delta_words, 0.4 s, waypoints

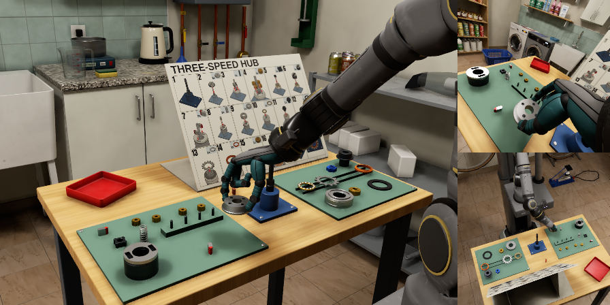R 24 347 677, -27 91 -32, -76 0 65, 27, tips 12 12 104, 12 65 105, 5 37 54. Base. Camera 422, 1 36 93, 100 -3 0

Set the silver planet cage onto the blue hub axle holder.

R right 40 up 74 away 64 tipaway 0 close 15t501514498i502486498m500501499 B500500500
